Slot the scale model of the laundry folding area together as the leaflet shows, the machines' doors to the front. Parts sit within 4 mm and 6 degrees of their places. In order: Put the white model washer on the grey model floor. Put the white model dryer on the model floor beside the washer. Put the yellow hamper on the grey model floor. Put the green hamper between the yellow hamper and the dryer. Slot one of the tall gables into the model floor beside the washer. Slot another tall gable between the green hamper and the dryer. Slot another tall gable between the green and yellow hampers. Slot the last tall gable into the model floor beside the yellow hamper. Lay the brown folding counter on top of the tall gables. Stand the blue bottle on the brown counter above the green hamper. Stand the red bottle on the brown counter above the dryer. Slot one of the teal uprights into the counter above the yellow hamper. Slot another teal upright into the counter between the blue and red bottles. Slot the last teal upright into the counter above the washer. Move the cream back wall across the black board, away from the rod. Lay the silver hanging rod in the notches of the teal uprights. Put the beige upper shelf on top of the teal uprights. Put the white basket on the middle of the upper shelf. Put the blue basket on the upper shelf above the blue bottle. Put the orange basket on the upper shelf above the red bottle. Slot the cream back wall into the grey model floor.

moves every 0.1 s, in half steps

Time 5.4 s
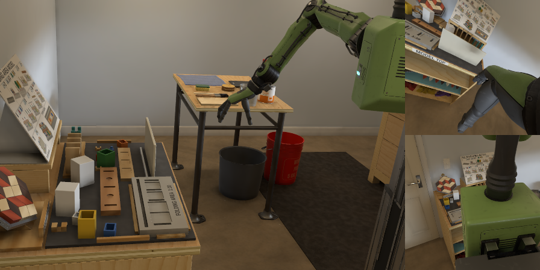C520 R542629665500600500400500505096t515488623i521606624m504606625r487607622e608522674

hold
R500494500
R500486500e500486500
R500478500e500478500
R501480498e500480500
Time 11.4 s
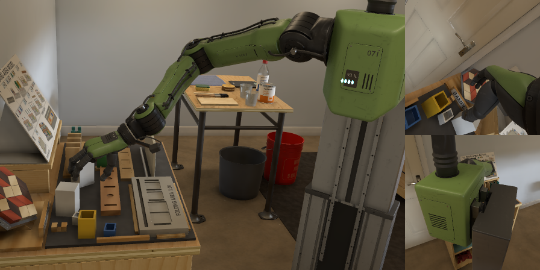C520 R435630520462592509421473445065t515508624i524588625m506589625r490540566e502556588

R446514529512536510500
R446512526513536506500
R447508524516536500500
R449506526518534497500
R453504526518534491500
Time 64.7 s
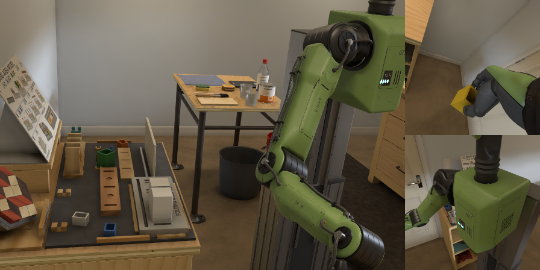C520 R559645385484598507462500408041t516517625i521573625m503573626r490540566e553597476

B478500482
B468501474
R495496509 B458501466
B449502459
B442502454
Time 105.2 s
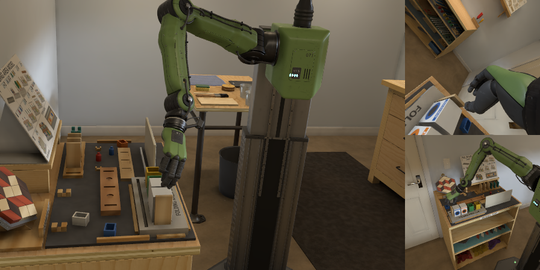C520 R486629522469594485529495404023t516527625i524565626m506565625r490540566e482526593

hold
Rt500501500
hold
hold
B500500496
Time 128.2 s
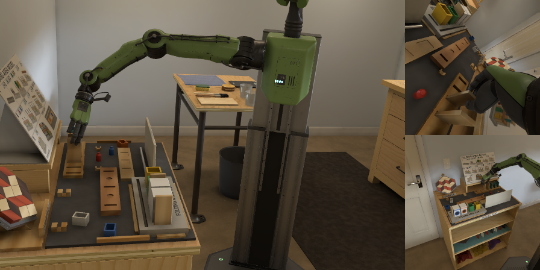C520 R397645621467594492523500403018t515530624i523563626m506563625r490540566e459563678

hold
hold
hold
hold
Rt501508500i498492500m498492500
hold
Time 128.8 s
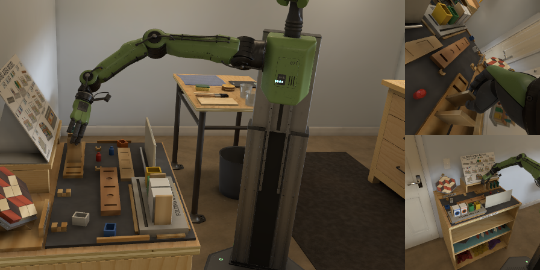C520 R397645621467594492523500403018t515530624i523563626m506563625r490540566e459563678

hold
Rt500503500
Rt500505499i499497498m500497499
Rt499508499i499496498
Rt499509498i499495498m500496499
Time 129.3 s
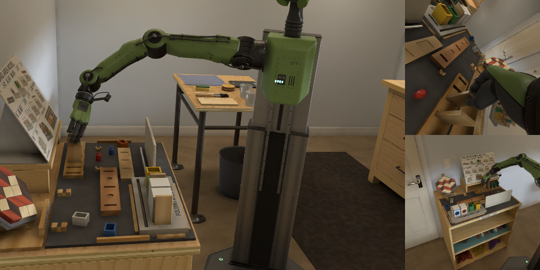C520 R397645621467594492523499403006t516536625i521557625m504556626r490540566e459563678

Rt500511497i499494498m500495498
Rt500512496i500492498
Rt500513495i500491498m500494497
hold
hold
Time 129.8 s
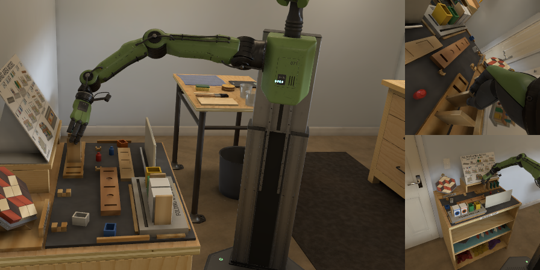C520 R397645621467594492523500403004t515536625i521556626m503556626r490540566e459563678

hold
Rt498503499i500500499m501500500
Rt499504498i501502499m502500499
Rt499506498i501503500m502499499
Rt499508498i501500499m502497498
Rt499509498i500496499m500495498
Rt500509498i499493499m499494498
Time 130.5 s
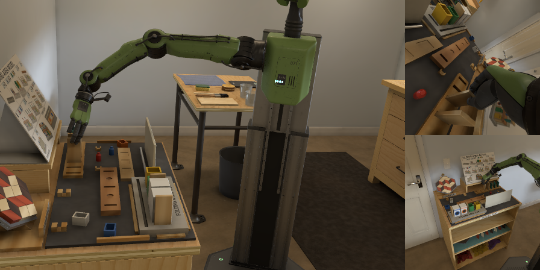C520 R397645621467594492523499403005t514538624i522559625m506558626r490540566e459563678

hold
Rt499501500i499497500m499498500
Rt499502499i499496499m499497499
Rt500501498i499497498m498498498
Rt500503497i499501499
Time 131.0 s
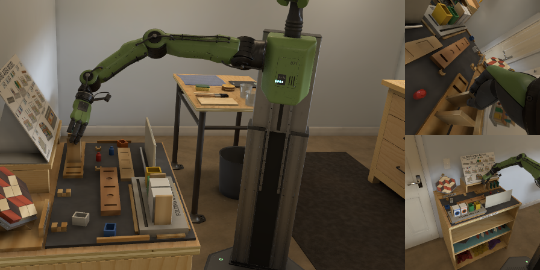C520 R397645621467594492523499403006t513535625i521556626m503556625r490540566e459563678

Rt501505496i500504499m500499497
Rt502506497i501502500m502500499
Rt502507499m503500500
Rt502506501i501498500m503499501
hold
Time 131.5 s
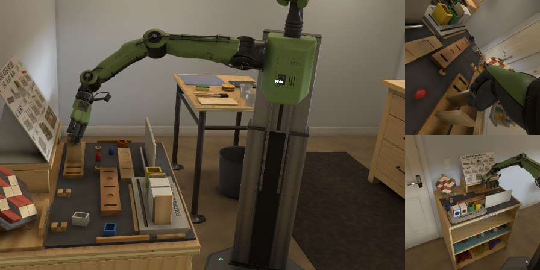C520 R397645621467594492523500403006t515538623i521559625m505559625r490540566e459563678

hold
hold
Ri499496500m497497499
Ri498493500m497495499
Ri498491499m498493498
Ri499490497m499493497
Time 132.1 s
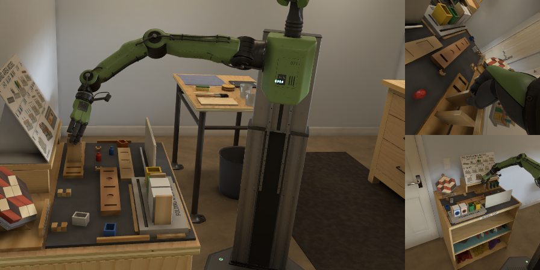C520 R397645621467594492523499403005t515537625i520557627m503557626r490540566e459563678

Ri500497498
Ri501504500m501495497
hold
Ri501500499m503503500
Rm503503501
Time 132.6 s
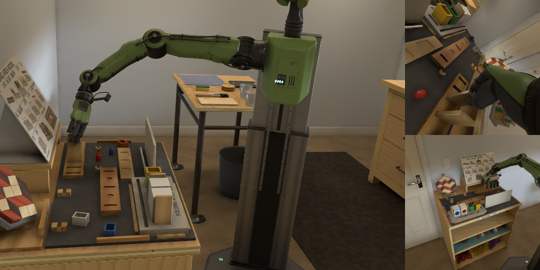C520 R397645621467594492523500403006t515536625i521559626m503556625r490540566e459563678

hold
Ri500496499m502499500
Ri499493499m500497499
Ri499491499m498494499
hold
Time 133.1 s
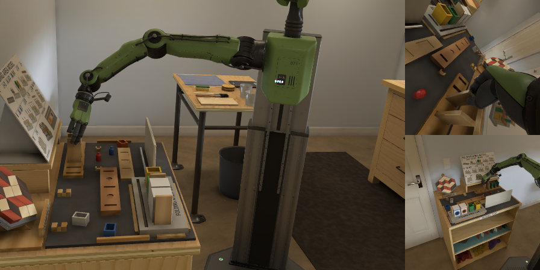C520 R397645621467594492523500403005t515537625i521557626m505558626r490540566e459563678

hold
hold
Ri501506500m500501498
Ri501508501m500502498
Ri501508500
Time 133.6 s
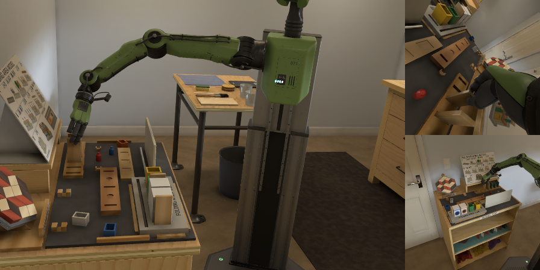C520 R397645621467594492523499403007t515538625i522561627m504559625r490540566e459563678

Rt500497500i500501499m501498498
Rt500494501i499495499m501495498
Rt499492501i499494499m501492498
Rt499494501m500492500
Rt500498500m499494501
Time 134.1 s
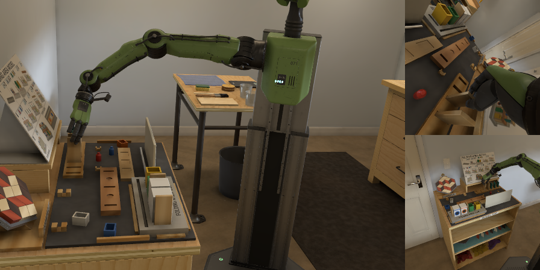C520 R397645621467594492523500403009t515532625i521558626m505554624r490540566e459563678

Rt501504499m498499502
Rt502511498m498505503
Rt503515497m498509502
Rt503517496m501509499
Ri500498500m503509499
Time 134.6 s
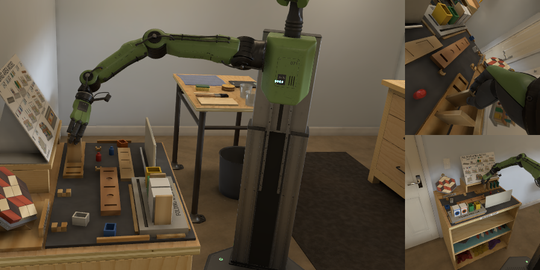C520 R397645621467594492523500403006t516538624i521559626m502559627r490540566e459563678

Rt501509498i500494499m504504498
hold
hold
hold
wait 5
R500492500e500490500
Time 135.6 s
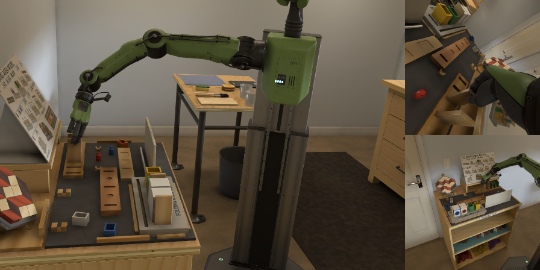C520 R397645621467594492523499403006t516542624i522561627m506565625r490540566e459563678

R500476500e500476500
R500458500e500460497
R503448500e500452497
R503450500e500452497
R502460501e500458500
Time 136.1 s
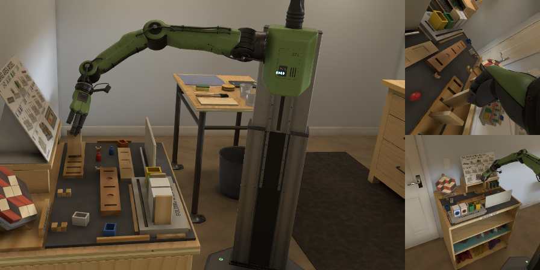C520 R397635620467594492523499403006t516542624i522561627m506565625r490540566e459554678

R502478501e500476500
hold
hold
hold
hold
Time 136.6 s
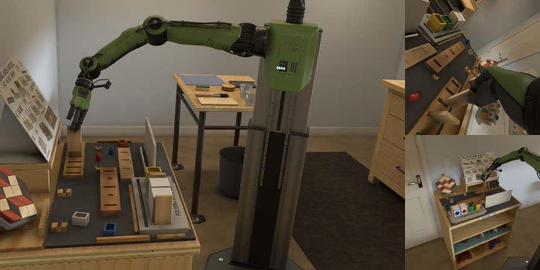C520 R397632621467594492523499403006t516542624i522561627m506565625r490540566e459551678

R516496474498500499500
R531494448495500496500
R546490424493500497500
R555488416493502497500
R563486415493502497500
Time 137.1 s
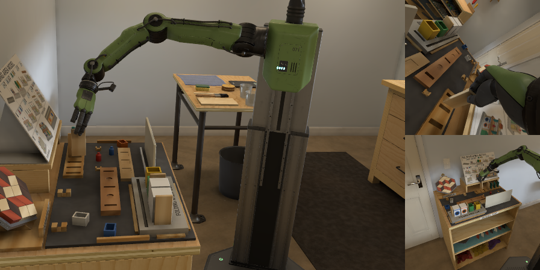C520 R404631609469594489522496403006t516542624i522561627m506565625r490540566e459547675

R567484420493502497500
R571484424491502498500
R576482428491504498500
R582482433491504498500
R586480438493504499500
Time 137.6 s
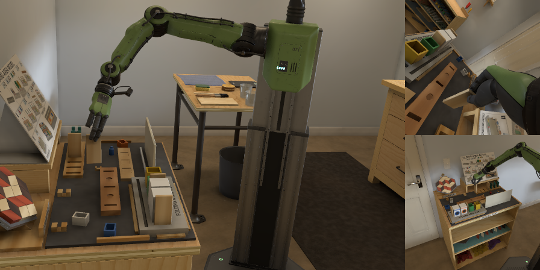C520 R424627588471594483519488402006t516542624i522561627m506565625r490540566e460541670

R591482445494504498500
R593482451494504498500
R598482458494504501500
R602478466494504501500
R604478476494504501500
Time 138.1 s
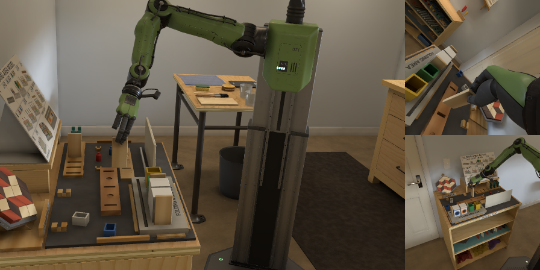C520 R448622576470593480515484402006t516542624i522561627m506565625r490540566e462532663

R605478484
R606480493497504500500
R600486501500504500500
R572500504503502500500
R537512502507502498500
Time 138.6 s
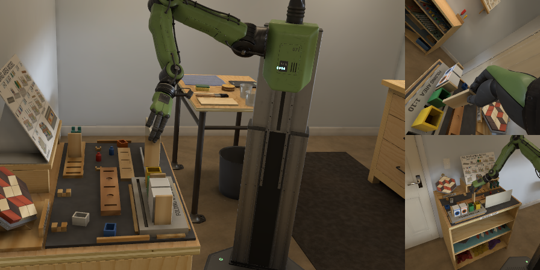C520 R473619574468593480512483402006t516542624i522561627m506565625r490540566e467523653

R513512500
R503506500503500500500
hold
hold
R500500500
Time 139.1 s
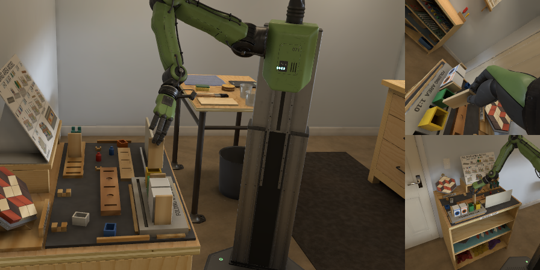C520 R474620574469593483511485402006t516542624i522561627m506565625r490540566e469521649

R500510500e500510500
R500526500e500526500
R500544500e501538496
R501554498e505544491
R501558498e506546487
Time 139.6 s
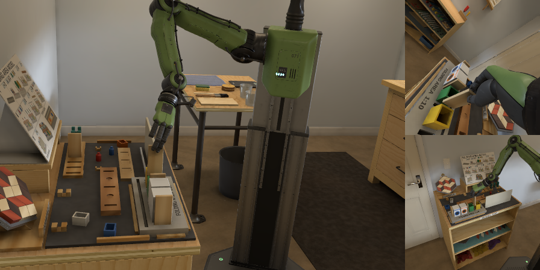C520 R474628574469594483511486402006t516542624i522561627m506565625r490540566e469528649

R501554498e503546493
R501546498e500546500
R501534498e496544512
hold
hold
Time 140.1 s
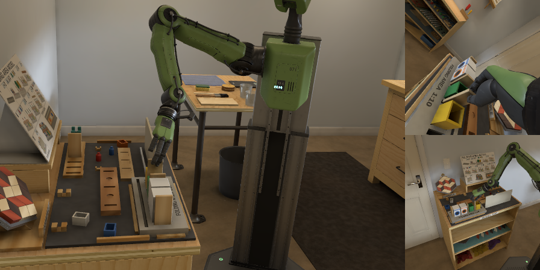C520 R474638574469593483511485402006t516542624i522561627m506565625r490540566e469539649

hold
hold
hold
R499502502
R500510500e500510500
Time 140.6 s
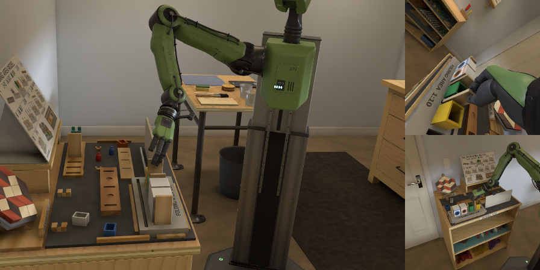C520 R474638574469593483511485402006t516542624i522561627m506565625r490540566e469539649

R500522500e500522500
R501530498e500530500
R500524500e500524500
Re501510498
hold
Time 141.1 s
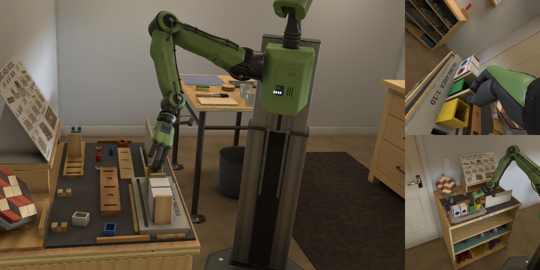C520 R474643574469593482511485402006t516542624i522561627m506565625r490540566e469544649

hold
R500502500
hold
Rt500496500i500496499m499495500
Rt500499500i500499500m500499500
Ri500502500m500502500
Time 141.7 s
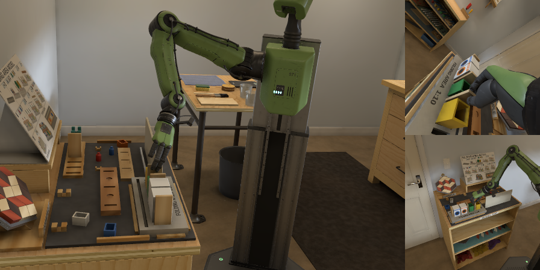C520 R474643574469593483511486402007t515539624i522560627m506563625r490540566e469544649

Rt501500500i499504500m501505500
Rt500498500i499504500m500506500
Rt500492500i500506500m500507500
Rt500490500i501503499m500504500
Rt500492500i502501499m500499500
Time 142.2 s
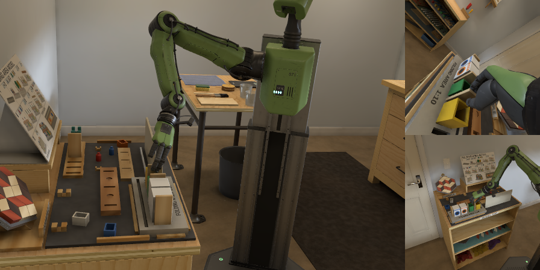C520 R474643574469593483511486402021t515533624i521567627m506572625r490540566e469544649

Ri502499499m500496500
Rm500494500
Ri501499500
Rt500499500m500497500
hold
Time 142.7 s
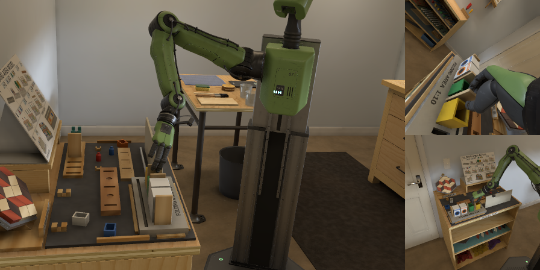C520 R474643574469593483511486402021t515529624i524566626m506566625r490540566e469544649

hold
R502486501494500501500
R502472501489498501500
R502472501489498501500
R500480503492498501500
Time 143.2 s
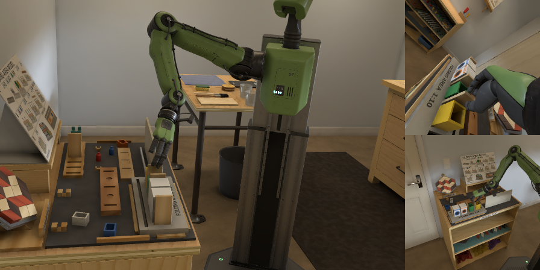C520 R475639574469592477512480403022t515528624i524565626m506565625r490540566e467545655

hold
hold
R501500498
hold
R500498500
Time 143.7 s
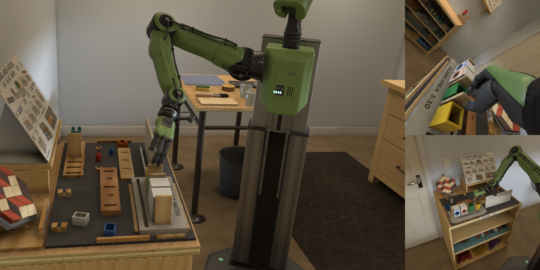C520 R475638574468592476512479403022t515528624i524565626m506565625r490540566e466546657

R500490500e499494502
R500478500e500480500
R500472500e500474500
R502482501e500482500
hold
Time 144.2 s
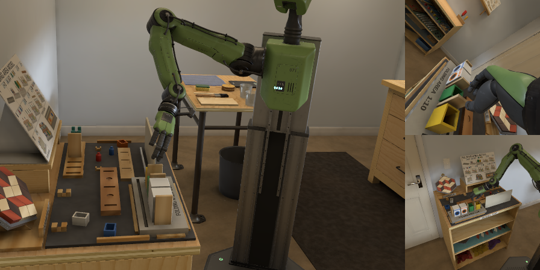C520 R475634574468592476513479403022t515528624i524565626m506565625r490540566e466542657

R500500500
hold
hold
R496500499
R472502493500498497500
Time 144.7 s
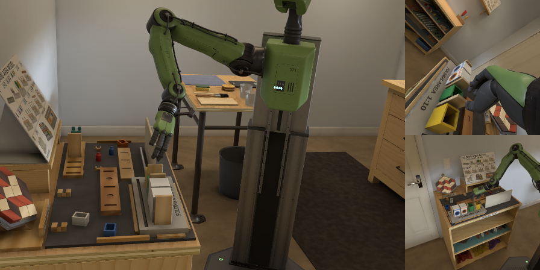C520 R474634574468592476513478403022t515528624i524565626m506565625r490540566e466542657

R442504486499496494500
R412506485502494491500
R397504491503492490500
R392504503503492490500
R393500514503492493500
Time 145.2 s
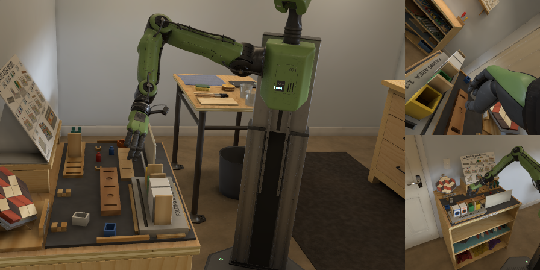C520 R453635572477594476516479404022t515528624i524565626m506565625r490540566e463549664

R395500529503492493500
R397498538506492492500
R403500548506494492500
R409498555507494495500
R415498565507496495500
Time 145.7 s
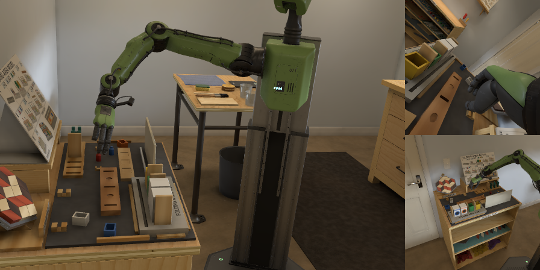C520 R428635582485596479521482404022t515528624i524565626m506565625r490540566e461556668

R420498571508496496500
R426498576510498498500
R432498581508498499500
R437498585510498500500
R441498589510498500500
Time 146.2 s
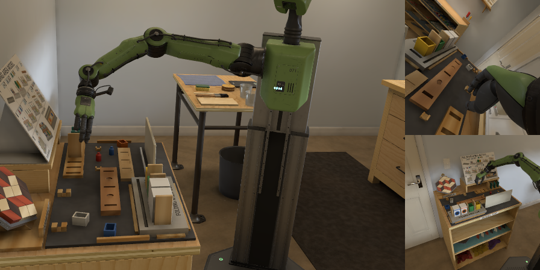C520 R409634603488598485524488404022t515528624i524565626m506565625r490540566e460561671

R445498591512500502500
R450498594510502503500
R455500595510502503500
R460504591512502504500
R473514566509502505500
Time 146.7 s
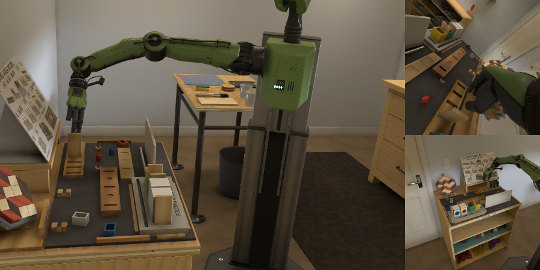C520 R396634627485599493523497403022t515528624i524565626m506565625r490540566e459566675

R485518534
R496514512503500503500e500510503
hold
hold
hold
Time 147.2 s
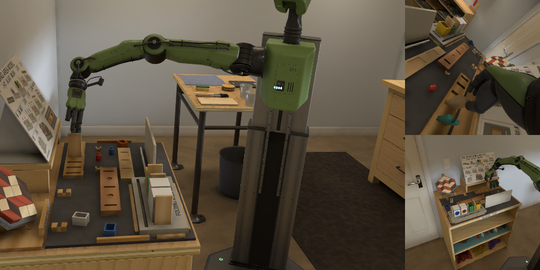C520 R394637632483598496523500403022t515528624i524565626m506565625r490540566e459568675

R500500500
R500510500e500512500
R500526500e500526500
R500536500e500538500
R500534500e500538500
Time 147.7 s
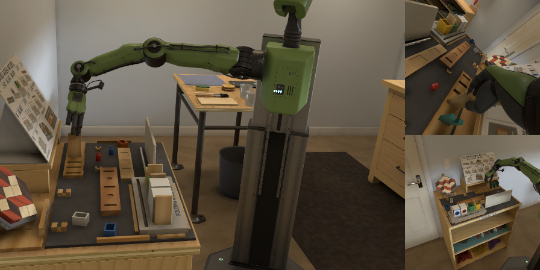C520 R394641632483598496523500403022t515528624i524565626m506565625r490540566e459572676

R498522499e500524500
hold
hold
R503498500
hold
